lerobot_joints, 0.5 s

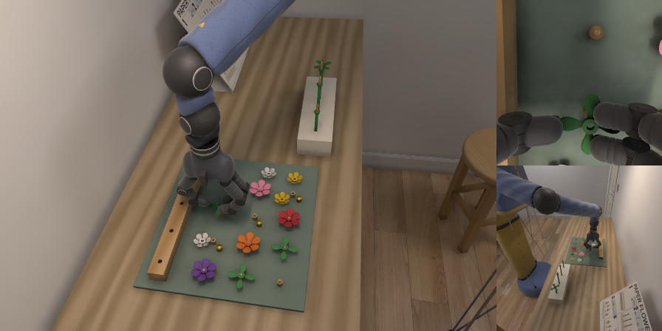R joints 79 13 -108 78 -67 -6 -36, 785 31 43, -1 0 -100, -98 -21 1, 23, tips 0 -25 158, 15 21 160, -15 20 160. Torso joints 901. Base. Camera 427 575 817, 31 -63 -71, -92 -38 -6
{"j1.pos": 79.1, "j2.pos": 12.7, "j3.pos": -108.4, "j4.pos": 78.4, "j5.pos": -67.5, "j6.pos": -6.2, "j7.pos": -36.2, "grip.pos": 15, "thumb_x.pos": 0.0, "thumb_y.pos": -25.2, "thumb_z.pos": 158.5, "index_x.pos": 15.2, "index_y.pos": 20.9, "index_z.pos": 159.8, "middle_x.pos": -15.2, "middle_y.pos": 20.2, "middle_z.pos": 160.0, "t1.pos": 900.9, "forward.pos": 0.0, "left.pos": 0.0, "turn_left.pos": 0.0}

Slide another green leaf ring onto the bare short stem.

{"j1.pos": 79.2, "j2.pos": 12.7, "j3.pos": -108.4, "j4.pos": 78.3, "j5.pos": -67.6, "j6.pos": -6.0, "j7.pos": -36.2, "grip.pos": 5, "thumb_x.pos": 0.0, "thumb_y.pos": -22.8, "thumb_z.pos": 157.6, "index_x.pos": 15.2, "index_y.pos": 17.9, "index_z.pos": 158.8, "middle_x.pos": -15.2, "middle_y.pos": 17.7, "middle_z.pos": 159.0, "t1.pos": 900.8, "forward.pos": 0.0, "left.pos": 0.0, "turn_left.pos": 0.0}
